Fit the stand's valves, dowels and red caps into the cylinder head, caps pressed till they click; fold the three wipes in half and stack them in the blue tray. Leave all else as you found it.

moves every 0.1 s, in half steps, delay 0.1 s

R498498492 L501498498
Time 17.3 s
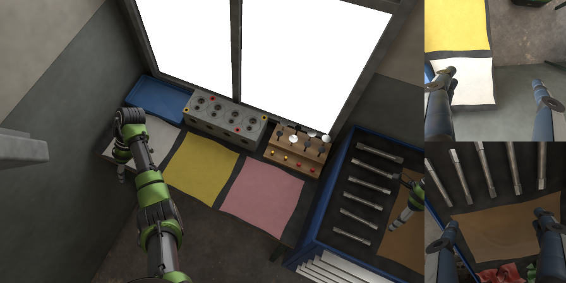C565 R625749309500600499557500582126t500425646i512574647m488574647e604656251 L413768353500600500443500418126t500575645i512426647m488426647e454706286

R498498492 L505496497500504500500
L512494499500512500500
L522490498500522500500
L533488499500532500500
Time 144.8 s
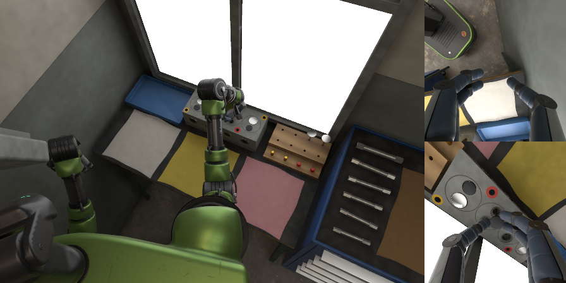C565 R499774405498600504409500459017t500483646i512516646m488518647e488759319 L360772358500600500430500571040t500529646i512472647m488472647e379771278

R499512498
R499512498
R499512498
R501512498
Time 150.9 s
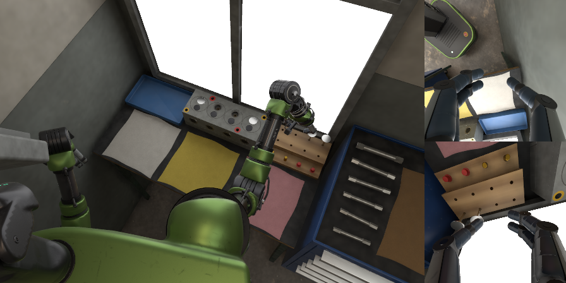C565 R564773390511598516423498564042t500470646i512529646m488529647e511745317 L361760358500600500430500571040t500529646i512472647m488472647e379758278

R560506492501540498500
R552510494501536498500
R542512495501524498500
R528512497502512499500
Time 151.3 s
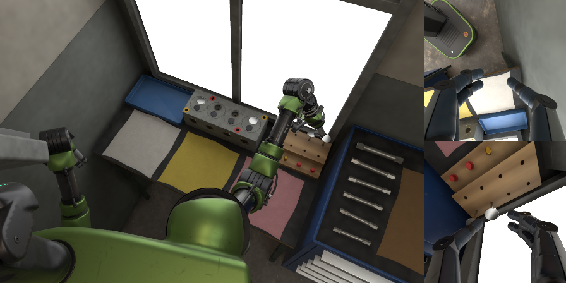C565 R574775389515598514438498579042t500470646i512529646m488529647e516741321 L361760358500600500430500571040t500529646i512472647m488472647e379758278

R516512498
R508510500
hold
hold
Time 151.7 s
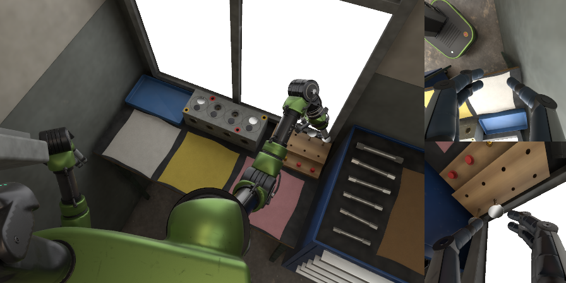C565 R576777389515598514440498580042t500470646i512529646m488529647e517740321 L361760358500600500430500571040t500529646i512472647m488472647e379758278

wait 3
R497498497
hold
hold
R498496499
hold
hold
R498500499
R498504499
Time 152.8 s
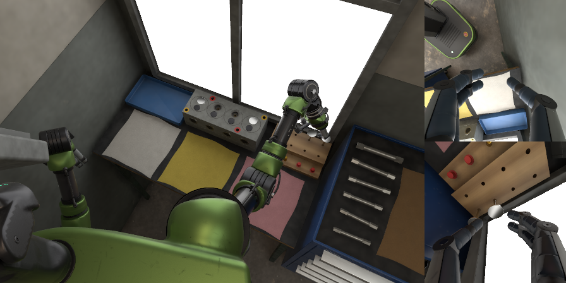C565 R576777389515598514440498580042t500470646i512529646m488529647e517741321 L361760358500600500430500571040t500529646i512472647m488472647e379758278

R497508497
R497512497
R497512497
R498512499
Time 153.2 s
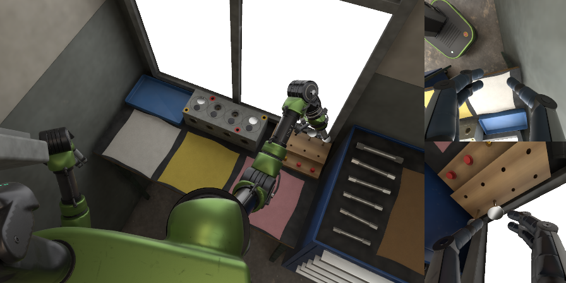C565 R576779389515598514440498580042t500470646i512529646m488529647e517741321 L361760358500600500430500571040t500529646i512472647m488472647e379758278

R498512499499500498500
R499512498
R499512498
R498512499
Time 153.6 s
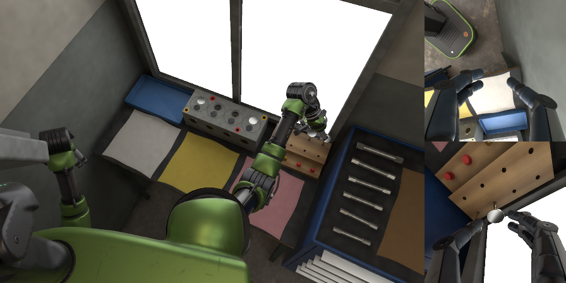C565 R576782390516598514440499580042t500470646i512529646m488529647e516741320 L361760358500600500430500571040t500529646i512472647m488472647e379758278

R497512497
R497512497
R499510496
R499508498
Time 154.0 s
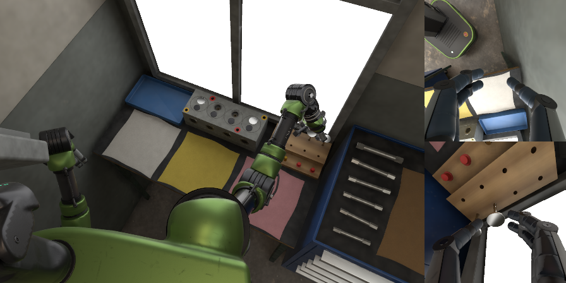C565 R576784389516598514440499580042t500470646i512529646m488529647e516742320 L361760358500600500430500571040t500529646i512472647m488472647e379758278

hold
R498500499
hold
hold
hold
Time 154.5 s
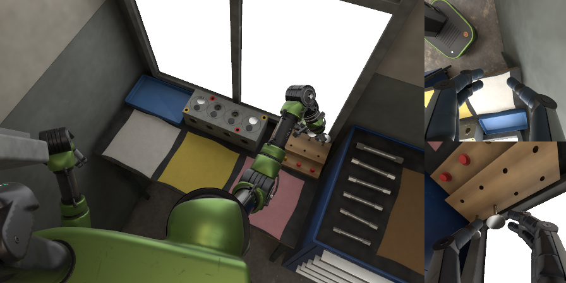C565 R576785390516598514440499580042t500470646i512529646m488529647e516742320 L361760358500600500430500571040t500529646i512472647m488472647e379758278

Rt500505500i500495500m500494500
hold
Rt500505500m500494500
Rt500505500i500495500m500494500
Rt500505500i500495500m500494500
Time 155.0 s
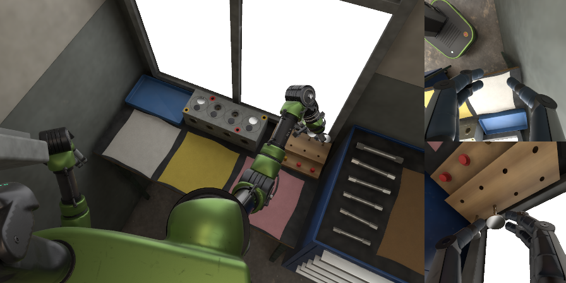C565 R576785390516598514440499580032t500475646i512525646m488523647e516742320 L361760358500600500430500571040t500529646i512472647m488472647e379758278

Rt500501500m500499500
Ri500495500
Ri500495500
Rt500504499i500499500m500496499
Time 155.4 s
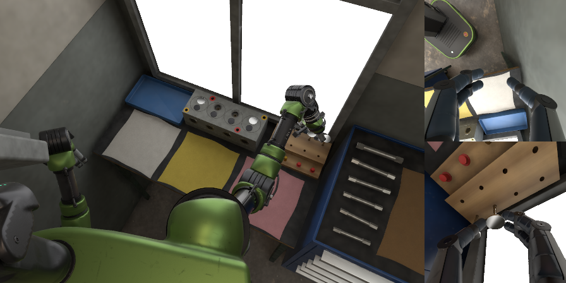C565 R576785390516598514440499580028t500475646i512520647m488522647e516742320 L361760358500600500430500571040t500529646i512472647m488472647e379758278

Rt500509498i500498499m500493498
Rt500511497i500496498m500491498
Ri500494498
Ri500493498m500491497
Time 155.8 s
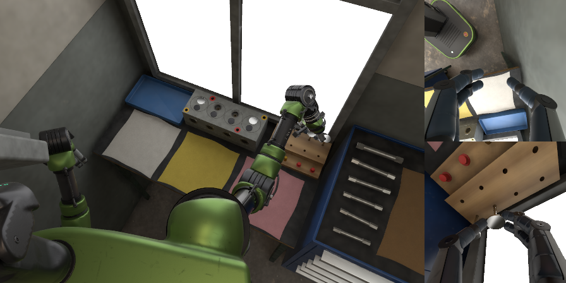C565 R576785390516598514440499580026t500478645i512520646m488521647e516742320 L361760358500600500430500571040t500529646i512472647m488472647e379758278

Rt500509497m500490497
hold
Rt500510497
R499496498
R499490498i500493498m500490497
R499484498
R499474498t500511497m500489497
R498468499i500492498
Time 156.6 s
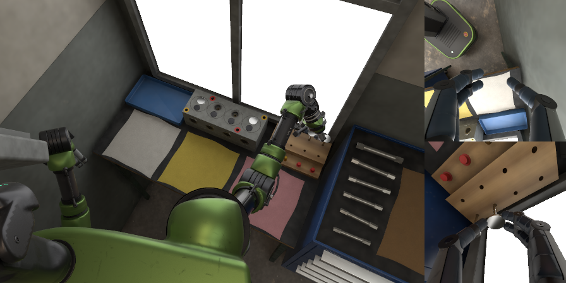C565 R576783390516598514440499580026t500478645i512520646m488521647e516741320 L361760358500600500430500571040t500529646i512472647m488472647e379758278

R498464499t500511496i500492497
R497464497
R497464497
R495464497500498500500t500512496i500491497m500488496
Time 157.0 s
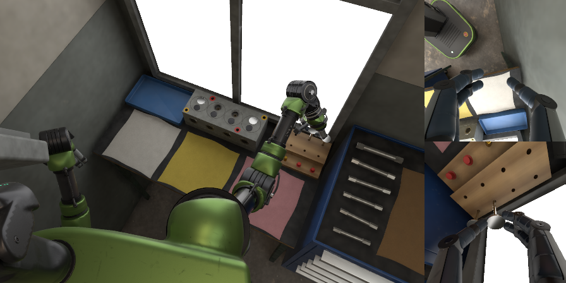C565 R575778389516598514440499580025t500478645i512519646m488521647e516741321 L361760358500600500430500571040t500529646i512472647m488472647e379758278

R489460499500488500500
R481458499500476500500
R473458499500468500500
R468458496498464501500
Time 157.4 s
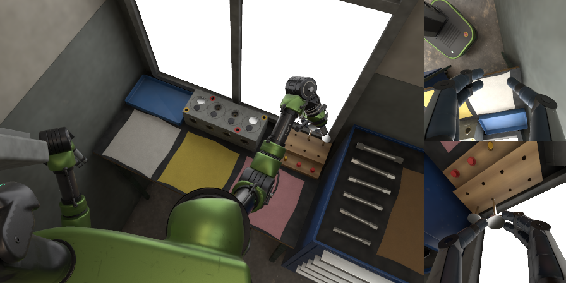C565 R573771390514598516431498573025t500478645i512519646m488521647e515742320 L361760358500600500430500571040t500529646i512472647m488472647e379758278

R466458497498462501500
R467458499500460500500
R467458499500460500500
R467460499500462500500
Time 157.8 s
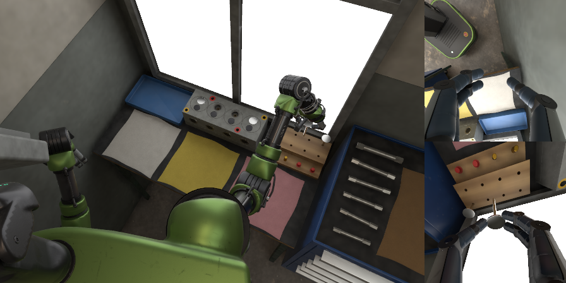C565 R567764390510598518416499555025t500478645i512519646m488521647e513744318 L361760358500600500430500571040t500529646i512472647m488472647e379758278

R463460500500462500500
R454464504500462500500
R433474514500466500500
R413484523501470502500
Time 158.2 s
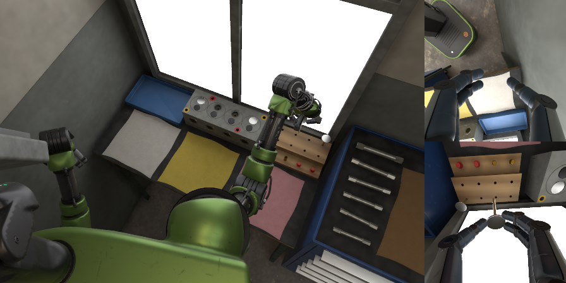C565 R560758391506598519406499535025t500478645i512519646m488521647e510745317 L361760358500600500430500571040t500529646i512472647m488472647e379758278

R398492530501472502500
R391496534500472500500
R389498534500472500500
R387498535500472500500
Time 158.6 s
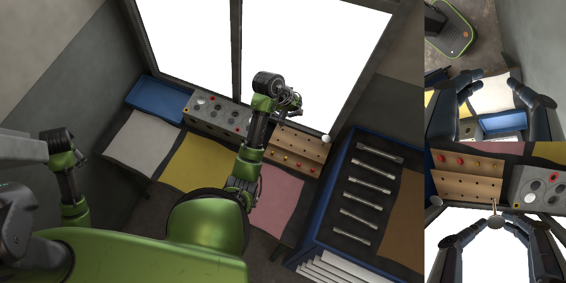C565 R542757397503598520402499518025t500478645i512519646m488521647e503746317 L361760358500600500430500571040t500529646i512472647m488472647e379758278

R389498534501472502500
R388498536501474502500
R390498538501478502500
R391498542502484499500
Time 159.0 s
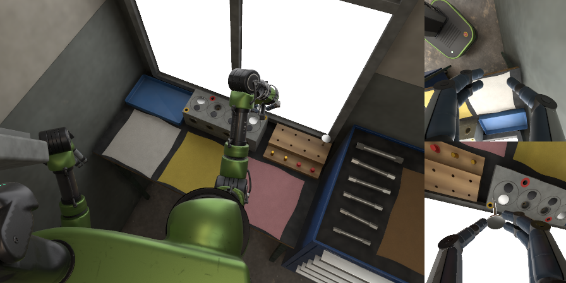C565 R522757404499598520400498503025t500478645i512519646m488521647e496746319 L360760358500600500430500571040t500529646i512472647m488472647e379758278

R392500546502490499500
R393500548500492500500
R393500549501492502500
R397500547501492502500
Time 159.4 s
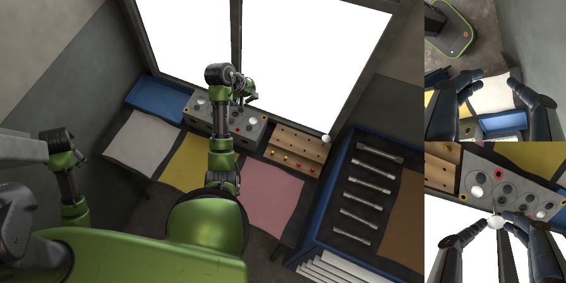C565 R504758413498598520400499497025t500478645i512519646m488521647e489743324 L360760358500600500430500571040t500529646i512472647m488472647e379758278

R404500544
R415500537500494500500
R433500528
R453498519
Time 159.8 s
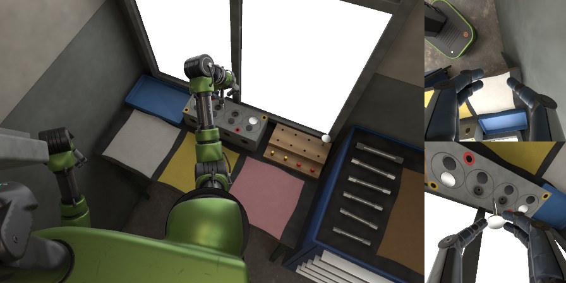C565 R488758420498598520400499493025t500478645i512519646m488521647e482739330 L360760358500600500430500571040t500529646i512472647m488472647e379758278

R476498511502498501500
hold
hold
R501498498
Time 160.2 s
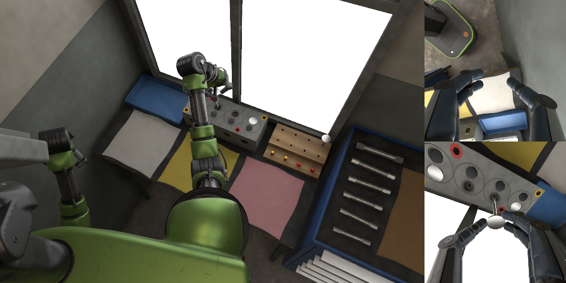C565 R485758422497598520400498493025t500478645i512519646m488521647e481738331 L360760358500600500430500571040t500529646i512472647m488472647e379758278

hold
hold
hold
R501498498
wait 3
R501500498
R501504496502500501500
R501506496505500503500
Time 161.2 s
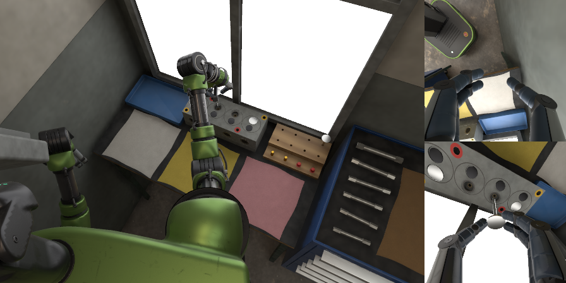C565 R486758422497598521400498493025t500478645i512519646m488521647e481738330 L360760358500600500430500571040t500529646i512472647m488472647e379758278

R500508494507500502500
R500508494509500502500
R500510494507500502500
R498512494505500503500
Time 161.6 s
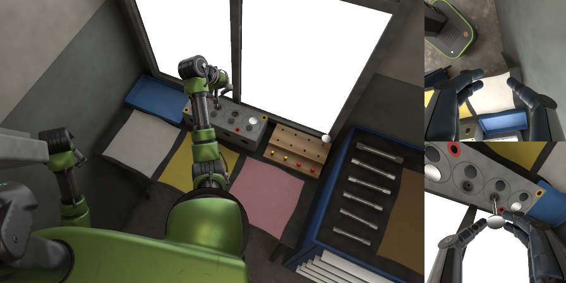C565 R486760421496597524400497493025t500478645i512519646m488521647e482740327 L360760358500600500430500571040t500529646i512472647m488472647e379758278

R499512496
R499514498502500501500
R501514498
R501510498
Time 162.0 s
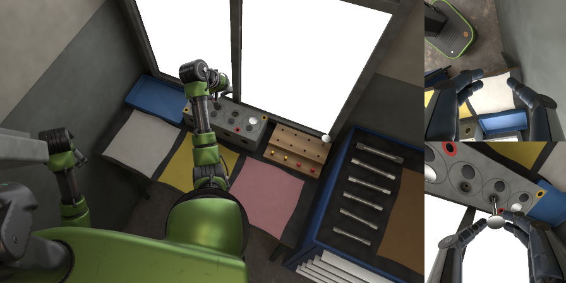C565 R485763421494596526400496492025t500478645i512519646m488521647e482742326 L360760358500600500430500571040t500529646i512472647m488472647e379758278

R501506498
R499502498
hold
hold
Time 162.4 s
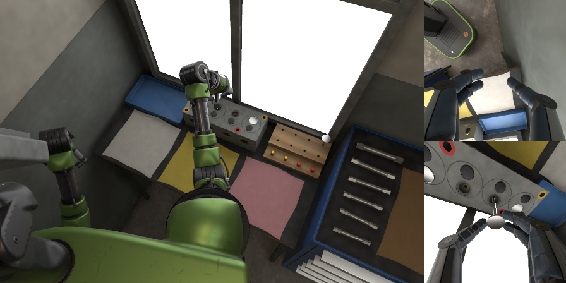C565 R485764421494596526400496492025t500478645i512519646m488521647e482742325 L360760358500600500430500571040t500529646i512472647m488472647e379758278

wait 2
R501500498
R499502498t500511497
R499504496
R499506496
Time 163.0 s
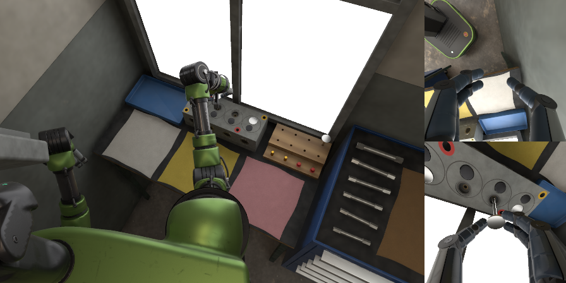C565 R485765421494596526400496492025t500478645i512519646m488521647e482742325 L360760358500600500430500571040t500529646i512472647m488472647e379758278

R499506496
R501508498
R501508498
R501510498
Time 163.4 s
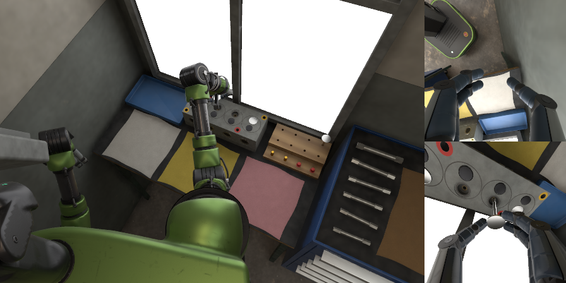C565 R485766421494596526400496492025t500478645i512519646m488521647e482742325 L360760358500600500430500571040t500529646i512472647m488472647e379758278

R499510498
R499512498
R499512498
R499512498
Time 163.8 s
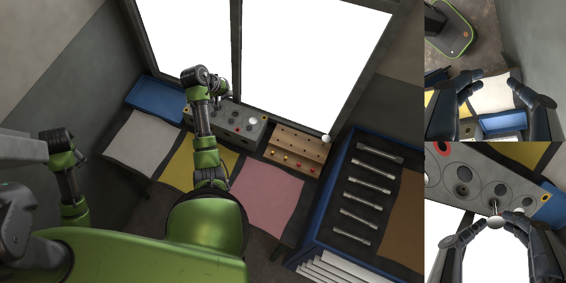C565 R485769421494596526400496492025t500478645i512519646m488521647e482743324 L360760358500600500430500571040t500529646i512472647m488472647e379758278

R501510498
R501510498
R501512498
R499512498
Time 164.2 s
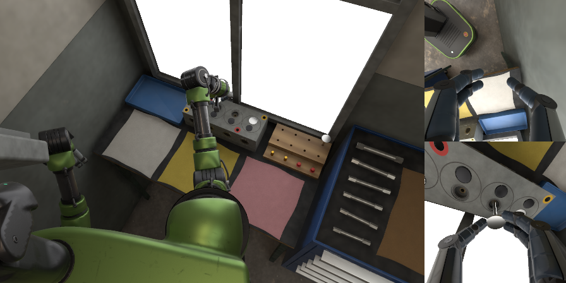C565 R485771421494596526400496492025t500478645i512519646m488521647e482743323 L360760358500600500430500571040t500529646i512472647m488472647e379758278

R499512498
R499512498
R501512498
R501512498
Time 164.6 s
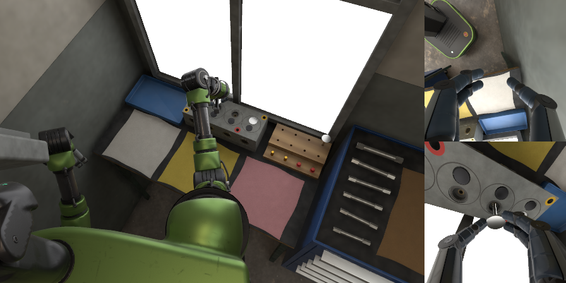C565 R485773421494596526400496492025t500478645i512519646m488521647e482744323 L360760358500600500430500571040t500529646i512472647m488472647e379758278

R501510498
R499510498
R499510498
R499512498
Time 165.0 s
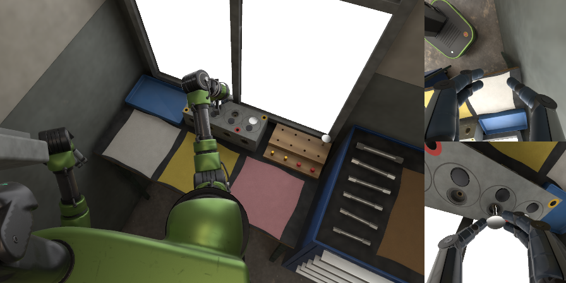C565 R485775421494596526400496492025t500478645i512519646m488521647e483744322 L360760358500600500430500571040t500529646i512472647m488472647e379758278

R501512498
R501512498
R501512498
R499512498
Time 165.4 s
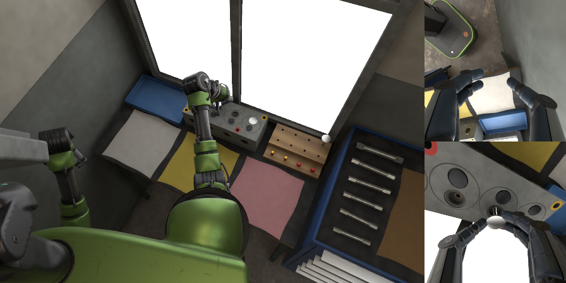C565 R485778421494596526400496492025t500478645i512519646m488521647e483744322 L360760358500600500430500571040t500529646i512472647m488472647e379758278

R499512498
R499510498
R501510498
R501510498
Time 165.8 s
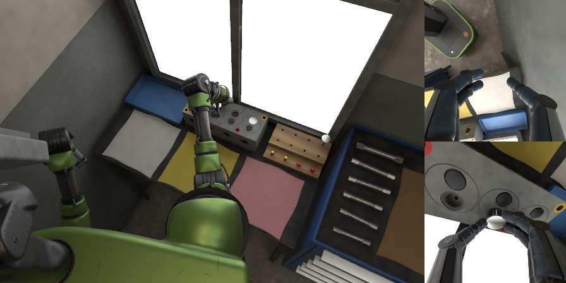C565 R485780421494596526400496492025t500478645i512519646m488521647e483745321 L360760358500600500430500571040t500529646i512472647m488472647e379758278

R501508498
hold
hold
hold
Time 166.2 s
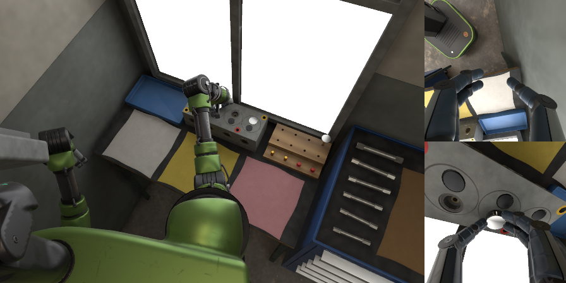C565 R485781421494596526400496492025t500478645i512519646m488521647e483745321 L360760358500600500430500571040t500529646i512472647m488472647e379758278

Rt500508498i500493498m500491498
Rt500503499i500498499m500497499
Rt500499500i500501500m500501500
Rt500498500i500502500m500502500
Rt500497500i500503500m500503500
Rt500496500i500504500m500504500
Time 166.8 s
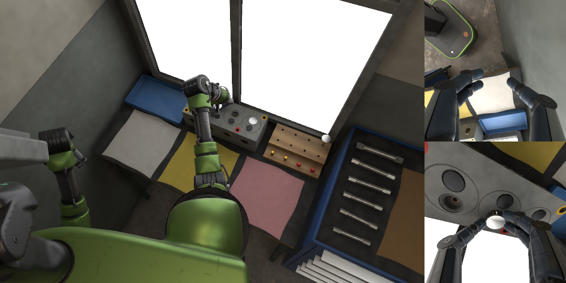C565 R485781421494596526400496492030t500475646i512521646m488523647e483745321 L360760358500600500430500571040t500529646i512472647m488472647e379758278

Rt500495500i500507500m500506500
hold
hold
Rm500501499
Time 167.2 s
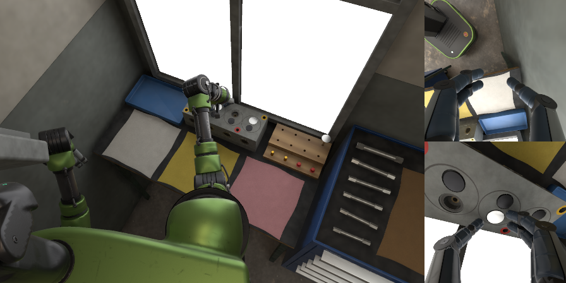C565 R485781421494596526400496492041t500470646i512528646m488529646e483745321 L360760358500600500430500571040t500529646i512472647m488472647e379758278

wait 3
R503490495
R508478492
R519468485
R532462479500502500500
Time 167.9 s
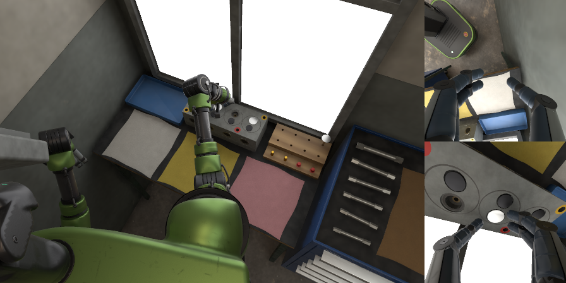C565 R486779420494596526400496492041t500470646i512528646m488529646e483745321 L360760358500600500430500571040t500529646i512472647m488472647e379758278

R552468471498510499500
R574476466498520499500
R592486459496528499500
R602492454496530499500
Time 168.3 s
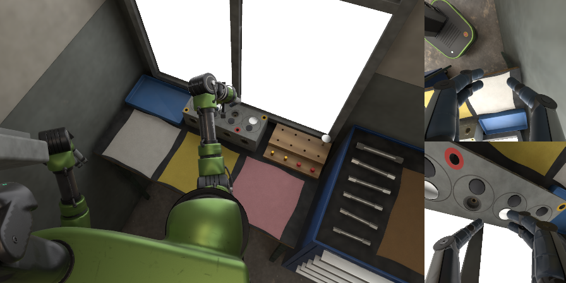C565 R495774416497597526400497499041t500470646i512528646m488529646e487747319 L360760358500600500430500571040t500529646i512472647m488472647e379758278

R607494451493530498500
R609494450493530498500
R609494452493530498500
R608498454496532499500
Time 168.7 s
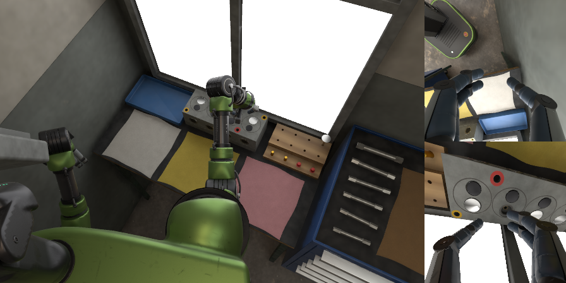C565 R514773407502597523402497518041t500470646i512528646m488529646e493748316 L360760358500600500430500571040t500529646i512472647m488472647e379758278

R607498461498534499500
R608500463499538498500
R607500467499538498500
R607500467499540498500
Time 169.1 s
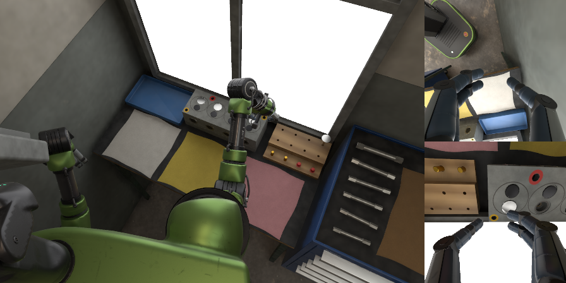C565 R533773400506598521407498538041t500470646i512528646m488529646e499748315 L360760358500600500430500571040t500529646i512472647m488472647e379758278

R608500469499540498500
R607500467499540498500
R608500469502540499500
R606500469502538499500
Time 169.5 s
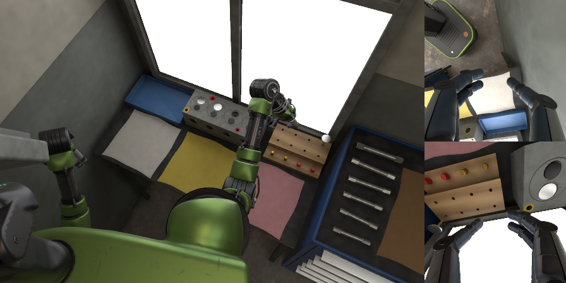C565 R551774395511598518419499558041t500470646i512528646m488529646e506746317 L360760358500600500430500571040t500529646i512472647m488472647e379758278

R606500469502540499500
R603500468499538498500
R596502470499534498500
R584504473499526498500
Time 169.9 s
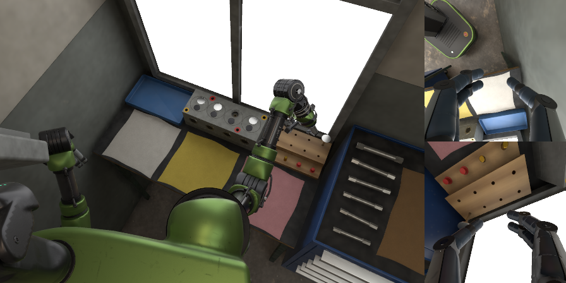C565 R570774389515598516434498576041t500470646i512528646m488529646e514742319 L361760358500600500430500571040t500529646i512472647m488472647e379758278

R570508477501518498500
R560510478501512498500
R549512481500508500500
R541510483500506500500
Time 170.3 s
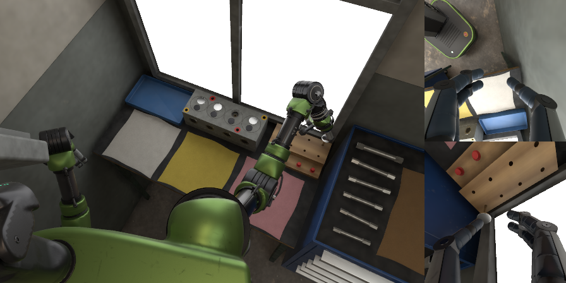C565 R582776385518597514443499582041t500470646i512528646m488529646e520740320 L361760358500600500430500571040t500529646i512472647m488472647e379758278

R532506487
R522504490
hold
hold
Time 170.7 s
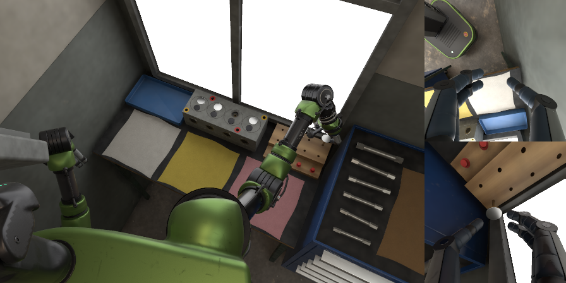C565 R588778384518597514445498583041t500470646i512528646m488529646e522740319 L361760358500600500430500571040t500529646i512472647m488472647e379758278

R499498498
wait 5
R495498497
hold
hold
